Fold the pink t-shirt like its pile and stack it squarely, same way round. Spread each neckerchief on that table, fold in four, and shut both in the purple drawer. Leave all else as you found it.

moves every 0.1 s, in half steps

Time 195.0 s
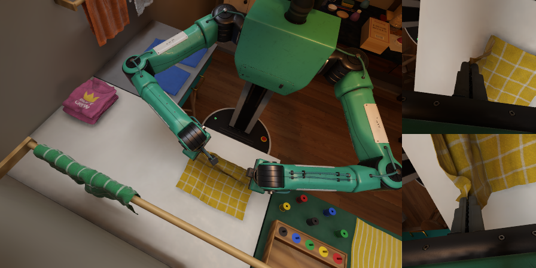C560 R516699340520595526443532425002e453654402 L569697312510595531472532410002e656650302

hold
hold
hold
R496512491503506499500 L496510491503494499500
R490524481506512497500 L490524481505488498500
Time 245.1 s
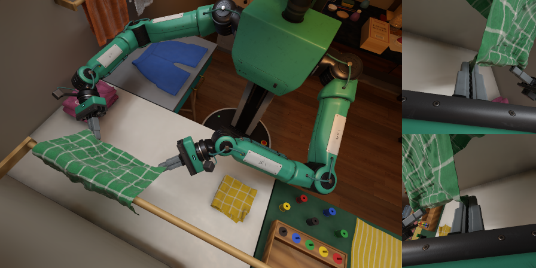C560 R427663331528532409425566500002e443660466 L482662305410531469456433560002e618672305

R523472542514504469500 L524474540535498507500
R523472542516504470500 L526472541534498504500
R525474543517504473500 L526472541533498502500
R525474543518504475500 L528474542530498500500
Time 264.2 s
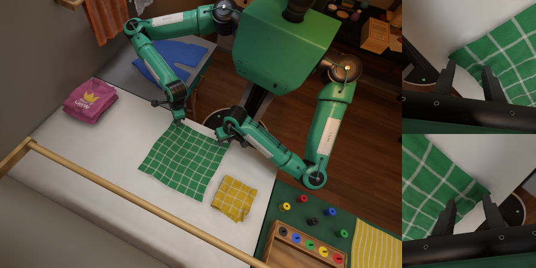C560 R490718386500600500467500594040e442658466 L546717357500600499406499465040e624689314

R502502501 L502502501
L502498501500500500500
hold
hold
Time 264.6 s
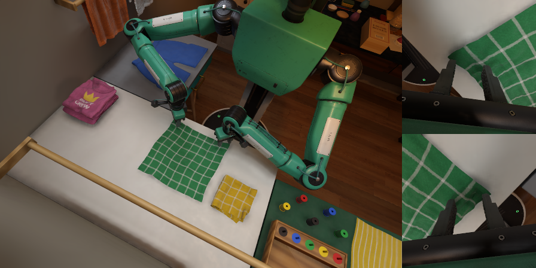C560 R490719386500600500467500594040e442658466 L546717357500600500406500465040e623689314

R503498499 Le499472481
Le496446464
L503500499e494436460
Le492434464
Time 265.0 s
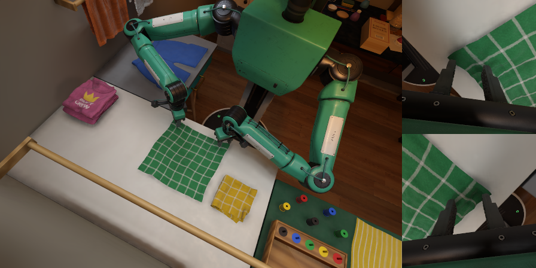C560 R490719386500600500467500594040e443658465 L546717357500600499406499465040e622680308

Le490432468
Le488432471
L504498500e492448480
Le496472491
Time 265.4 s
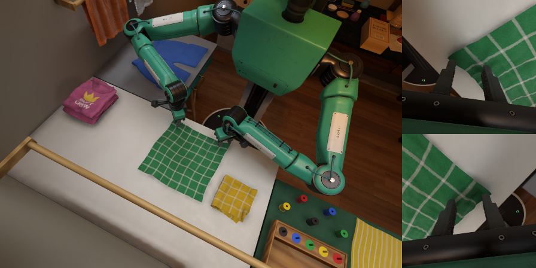C560 R490718386500600500467500594040e442658466 L546717357500600499406499465040e620666302

hold
hold
R502506501 L502506501
R502514501 L501514498
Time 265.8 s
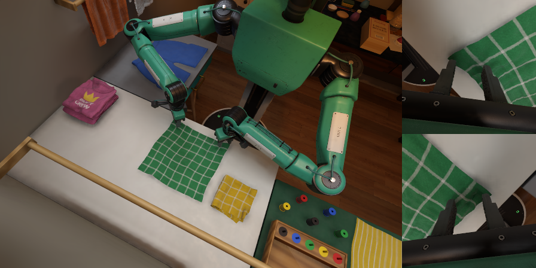C560 R490719386500600500467500594040e443659466 L546718357500600500406499465040e620666302

R504518502 L501520498
R504520502 L501522498501500498500
R504520502 L501520498
R504518500 L501516498
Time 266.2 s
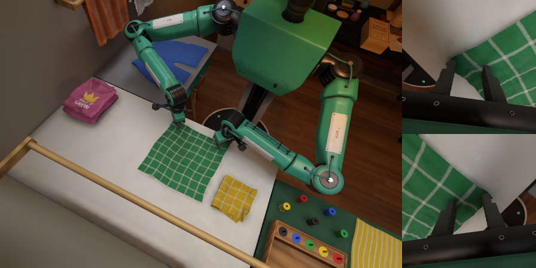C560 R490724386500600500467500594040e443661466 L546723356501600500406501465040e621668302

L502508501
R502502501 L502502501
R502498501
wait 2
R502500501 L502500501
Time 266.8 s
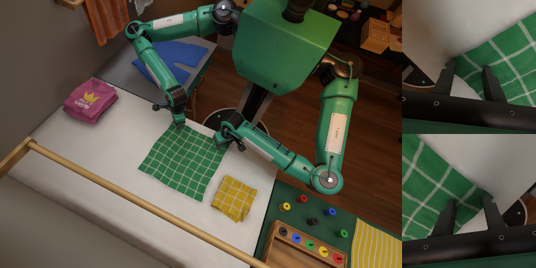C560 R490725386500600500467500594040e443661466 L546724356501600500406501465040e621669303

R502502501 L502502501
R502502501 L502504501
R502504501 L503504499
hold
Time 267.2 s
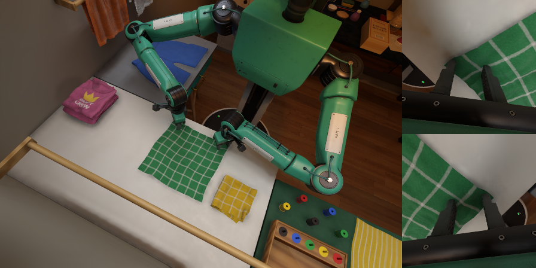C560 R490725386500600500467500594040e443661466 L546724356500600500406500465040e621669303

hold
R503504499500500500496 L502504501500498500496
R504502497 L498504499
R503502495500500500496 L496504498
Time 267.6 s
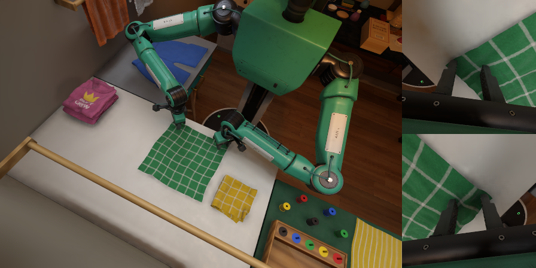C560 R490725386500600500467500594036e443662465 L546724356500600500407500464036e621669303

R503502495 L496504498500500500496
R504502497498500499496
L503502499500500500497
hold
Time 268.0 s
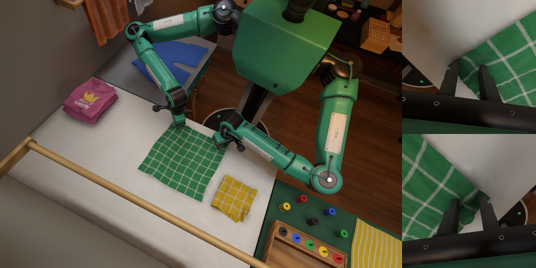C560 R490725385500600500467500594030e444662465 L545724356500600500407500464029e621669303

hold
hold
R503502499500500500496 L501504498500500500496
R503502495 L496504498
R504502493500500500496 L496504498500500500496
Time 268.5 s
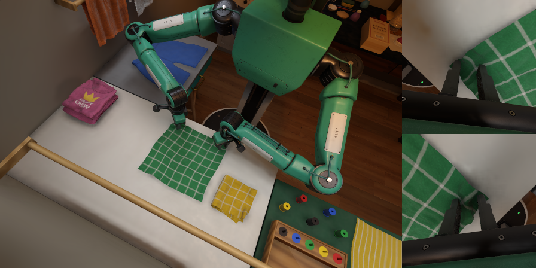C560 R491725385500600501467500594026e444662464 L545724356500600500407500464025e620669303

hold
R503502499500500500497 L501504498500500500497
hold
hold
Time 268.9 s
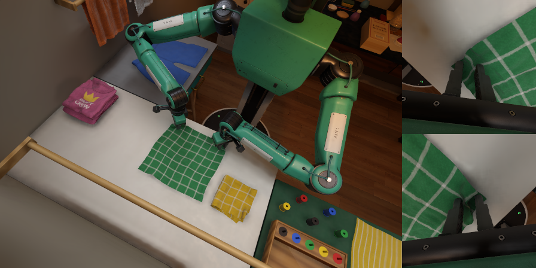C560 R491726384500600501467499594019e444662463 L544724356500600500407500464019e620669303

R503502499498500499496 L500504500500500500496
R504502497 L498504499
R502504496500500500496 L498502499500500500496
R502504496
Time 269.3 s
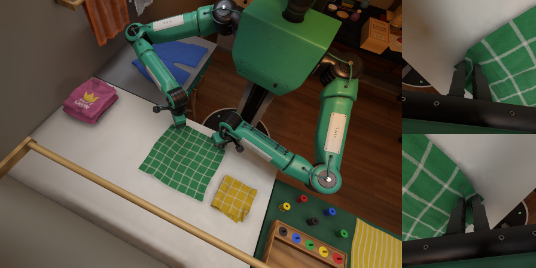C560 R491726384500600500467500594012e444662463 L544724355500600500407500464011e620669303

hold
hold
R503502499500500500497 L500504500500500500497
R504502497 L498504499500500500506
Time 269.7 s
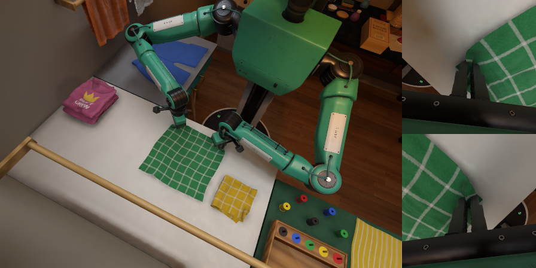C560 R491726384500600501467499594007e444662463 L544724355500600500407500464006e620669303

R503504495498500499497 L496504498500500500497
hold
hold
R502502501 L503502499
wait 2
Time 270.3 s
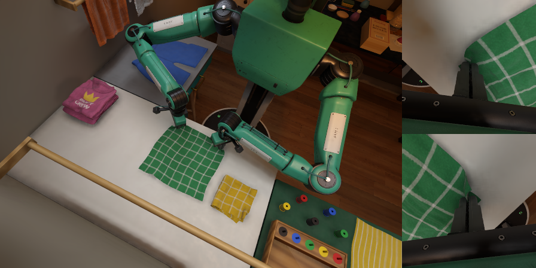C560 R491725383501600500467500594002e444663462 L543724355500600500407500464002e619669303

R501496498501502503500 L500496496
R499490493 L499490493500498500500
R497484489500504500500 L497484489500496500500
R497480489500508500500 L497480489499494497500
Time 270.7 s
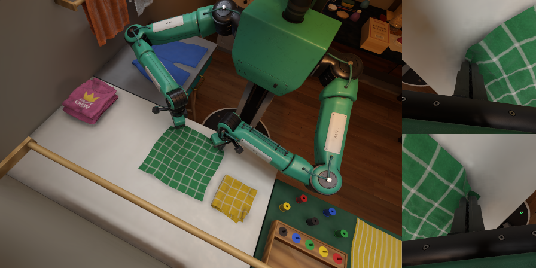C560 R490724382500600501469499595002e444662461 L542723353500600500407500463002e619668303

R495478488502510501500 L494476486499492497500
R493474483504510502500 L492474482501490498500
R490470476504514502500 L492472477502486496500
R490468472504518502500 L489470474502482496500
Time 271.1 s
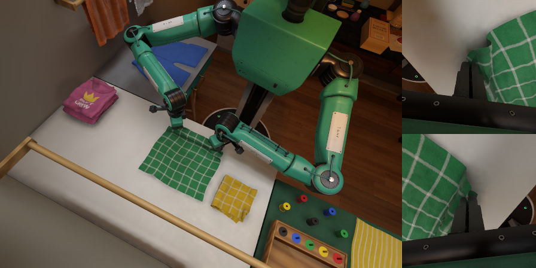C560 R488718377499600503479497598002e443661457 L540716349503600501411503454002e618666302

R488466471506522501500 L486468470502480496500
R486466467506522501500 L485468469503480495500
R486466467506522501500 L484466466503478495500
R487464468506522501500 L486464467503478495500
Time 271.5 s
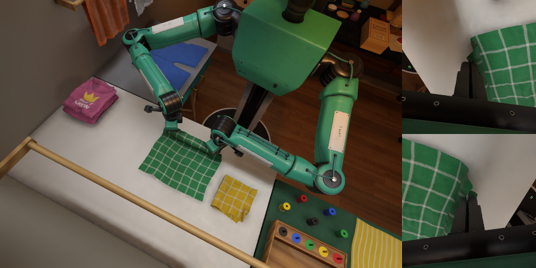C560 R485712371499600507493493599002e444659449 L537710342506600504419507442002e617662301

R487462468506524501500 L486464467503478495500e492474494
R486462467504524500500 L486462467503476495500e491476495
R484464466504524500500 L485462465505476496500e493480496
R485466465507526499500e501472460 L485468465505476496500e492486498
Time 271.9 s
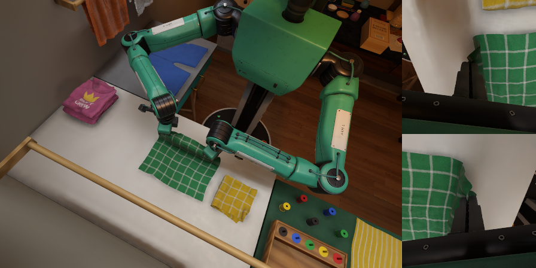C560 R481703362502599512514488598002e445657442 L533702334509599509432513428002e615657300

R485476465507528499500e501464460 L485478465505474496500
R484484466507528499500e505474462 L483486464505472496500
R484500466507530499500 L483500464505472496500
R484512466507530499500 L484512466506470497500
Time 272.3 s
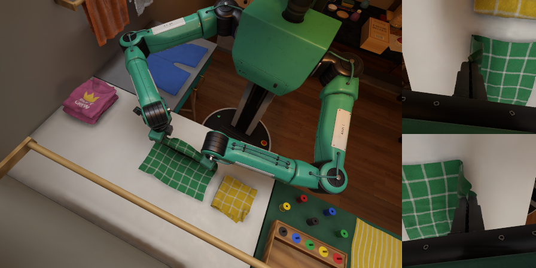C560 R477701354506598517535482592002e445652434 L528700326509598515449518416002e614656300

R484524466508532498500 L484524466506468497500
R485530465506534497500 L485532465506468497500
R484532466506534497500 L487536466506468497500
R486532470506532497500 L487534468506468497500
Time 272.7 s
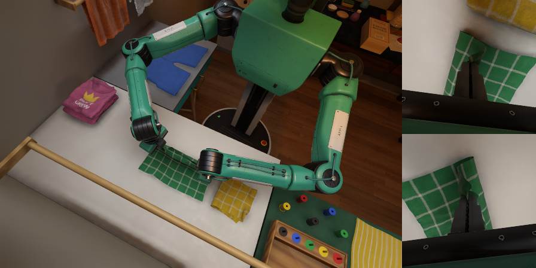C560 R474708347514597521556475579002e448655428 L525707318508597523471524407002e613660302

R489528474505528496500 L487528473505472498500
R491520479504522497500 L486520479504480500500e488560527
R491518479504522497500 L490518481504480500500e482604551
R491520479504522497500 L492522480504478500500e478602558
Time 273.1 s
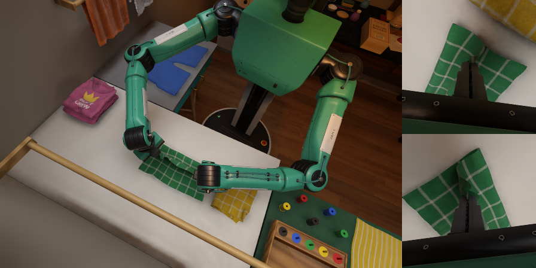C560 R471714342521596521569471567002e451658423 L522712313504596529488529405002e611673307

R492520477502522496500 L492522477504476500500e476578553
R492518477502522496500 L491520479504478500500e475558548
R492518482505522496500 L492520482504480500500e475546543
R493516483503520495500 L493518483504482500500e475534539
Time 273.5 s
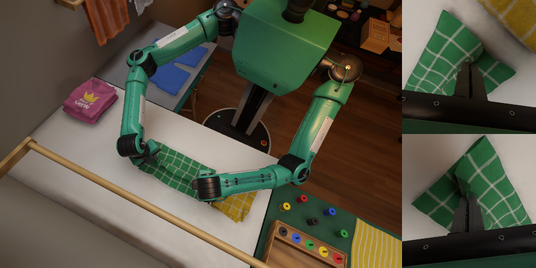C560 R469718337527594520577466554002e454660419 L520717308499594533504533406002e607687318

R496512486502516496500 L496514486504484500500e480524530
R498504495 L498506495
hold
hold
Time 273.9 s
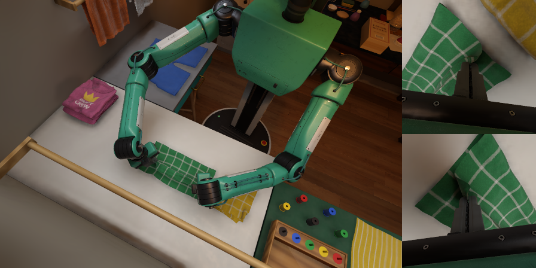C560 R468720335529594519580465549002e455661418 L519718307497594534509535407002e605690322

hold
hold
R498502495499500502500 L499502497498504499500
R497504489498500504500 L498506495496506500500
R496506486497500505500 L498508492496508500500
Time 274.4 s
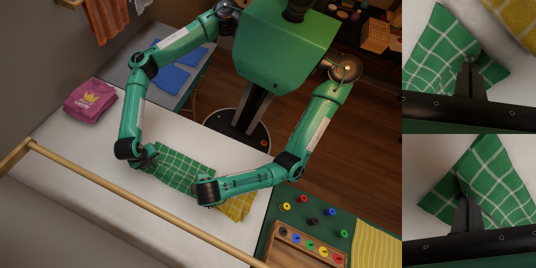C560 R468720334528594518580467550002e455661417 L519719306498594533506533406002e604689321

R495508488495500504500 L497508489496510500500
R495508488495500504500 L496508491496510500500
R494506490 L497506494496508500500
R498502495 L500504496
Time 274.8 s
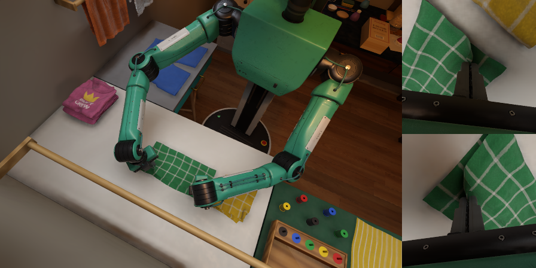C560 R466723331525595516581470551002e456661416 L518721304501595530500530405002e602688321

R501498498499502502500
hold
hold
R504498502498498504540 L501496503495500502540
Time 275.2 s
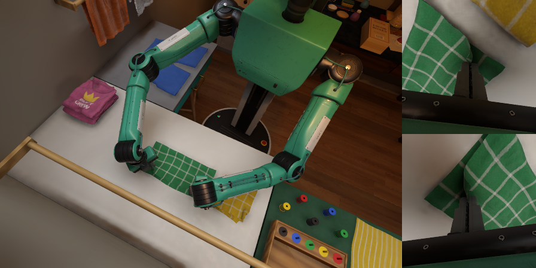C560 R466723331525596515581471550002e456661416 L518721304501595530499530405002e602687321

R505496503495498509540 L500496504490502502540
R507494504493500512538 L502494505486502501540
R506494506491500513500 L502494505484502500527
R506494506491500513500 L501494507484504500500
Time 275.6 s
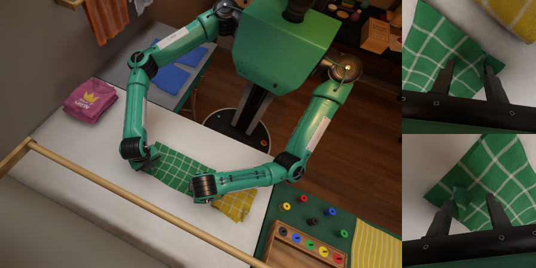C560 R467722332517598511583480552051e454661419 L517721305500598520498520402050e604688321

R507496504491500513500 L501494507483504502500
R507494504492500514500 L502496505483502502500
R509494505492500514500 L502496505486502501500
R507494504492500511500 L502494505487502500500
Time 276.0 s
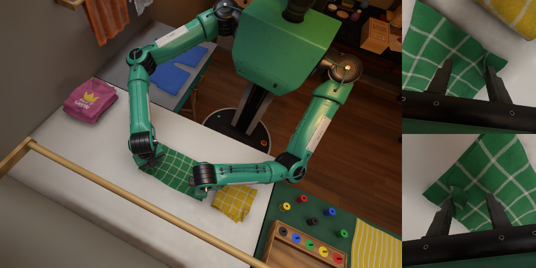C560 R468721332507600504585492553051e452660422 L517720306500600508496508400050e605689321

R505496503494500508500 L500494504488502501500
R504498502497500505500 L501496503493502501500
hold
hold
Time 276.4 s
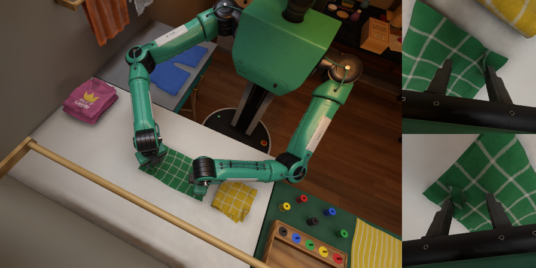C560 R468721333502600502585497553051e452660423 L517720306500600502494502400050e605689321

hold
R496502498499500502500 L503504495498500499500
R489506494498500504500 L504510488496500500500
R483508493498500504500 L505510482
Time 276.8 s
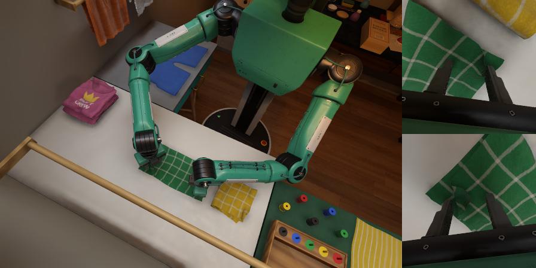C560 R467722332501600501585499553051e452660423 L517721304500600501494501400050e606689320

R480504491 L506506480
R478502490 L505502478
R475500487 L504502475
R473500488 L504502475
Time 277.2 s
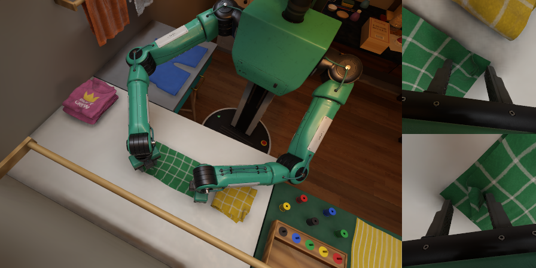C560 R461723329501600501585499553051e453660422 L518722299500600501494501400050e606688319

R473500488 L504500475
R476502490 L506500476
R476502490 L506500476
R476500490 L506500476
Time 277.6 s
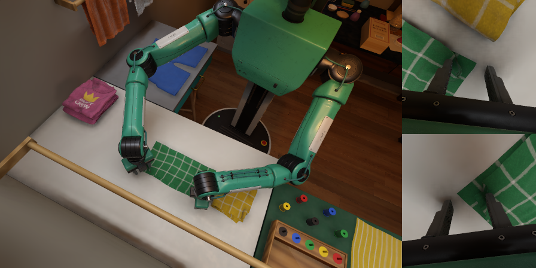C560 R455724326501600501585499553051e454659419 L519723294500600501494501400050e606687318

R474498489 L504500475
R473498488 L505500473
R471498487 L506498472e498482487
R479498489 L505498478
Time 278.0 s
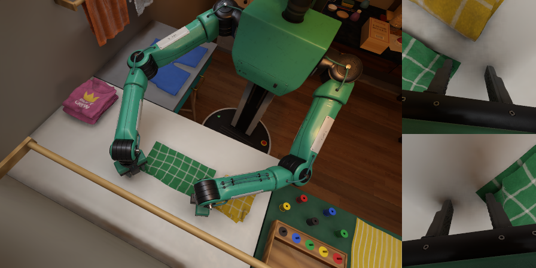C560 R449724323501600501585499553051e455659416 L519723287500600501494501400050e607684316

R488496493499498502500 L506496485
R494488499499494502500 L503490495500506500500
R499482502499488502500 L503482499498514499500
R504474502500480500500 L501476503498520499500
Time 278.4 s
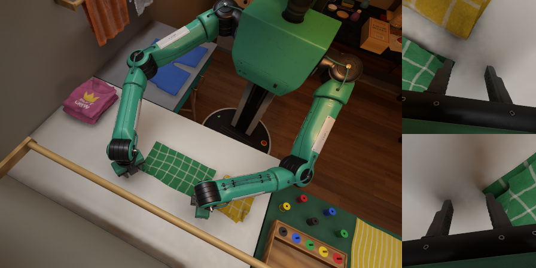C560 R447722323500600500581500559051e455657415 L520721286501600500487500401050e607682315

R505470503500474500500 L501470503500526500500
R504464502500470500500 L503464504501532503500
R504462505500468500500 L503462504499532502500
R505474503500480500500 L503476504500520500500
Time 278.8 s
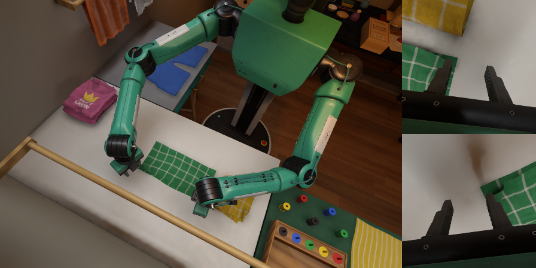C560 R448715323500600500566500575051e454654416 L520714287500600500466500406050e607679313

L501490503
R502498501500498500500
hold
hold
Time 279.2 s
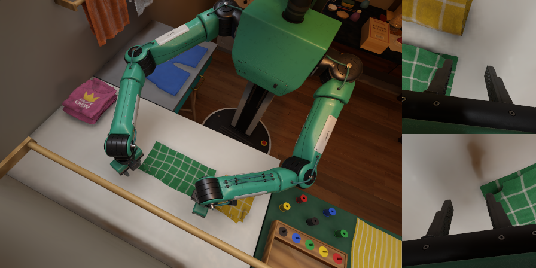C560 R448715323500600500565500576051e453653416 L520714287500600500465500406050e607679312

R506496501500490500496 L500494513497508501496
R508494502501480498500 L495492527496518500500
R508494502501474498496 L491492534496524500496
R507494504501472498500 L489492537495526502500
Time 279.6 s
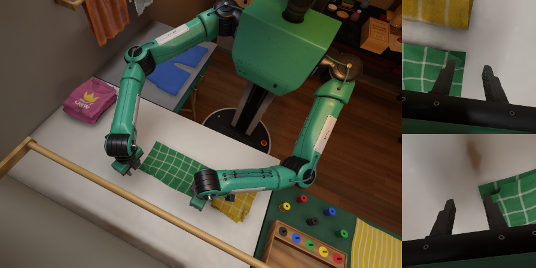C560 R449714323501600501553498585043e453653416 L518712292500600497453497412042e606679313

R509494505504468497496 L488492539495528502496
R510494503504468497500 L489492542496530500500
R510496503501466498500 L486492543494530499500
R509496505501466498500 L485492542493530501500e488492501
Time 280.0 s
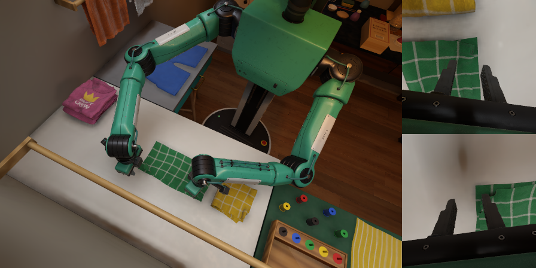C560 R450714324503600503533496594039e454652415 L515711300499600493436494423038e605679314

R509494505502466496500 L484492543495532502500
R510494503502464496500 L484494543496532500500
R512498504502464496500 L481494544496532500497
R511498506501466498500 L478494545494532499497
